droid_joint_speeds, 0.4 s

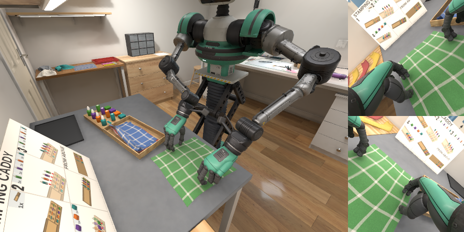R joints 57 -5 -82 64 15 -71 79, 507 152 19, 2 5 -100, 100 -1 1, 35, tips 15 22 124, 24 72 126, 7 72 126, -10 41 66, -22 39 59. L joints 60 66 -83 83 81 -26 1, 536 358 21, 0 -5 -100, -96 28 -2, 35, tips 15 -22 124, 24 -72 126, 7 -72 126, -10 -40 66, -21 -39 60. Torso joints 298. Base. Camera 882 557 512, -57 -63 -52, -74 68 -2

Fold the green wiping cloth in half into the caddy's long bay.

[0.08, 0.00, -0.16, -0.04, 0.11, 0.06, 0.10, 0.63, 0.000, 0.000, 0.000, 0.000, 0.000, 0.000, 0.000, 0.000, 0.000, 0.000, 0.000, 0.000, 0.000, 0.000, 0.000, -0.02, -0.03, -0.01, -0.05, 0.02, 0.03, -0.03, 0.63, 0.000, 0.000, 0.000, 0.000, 0.000, 0.000, 0.000, 0.000, 0.000, 0.000, 0.000, 0.000, 0.000, 0.000, 0.000, 0.002, 0.000, 0.000, 0.000]
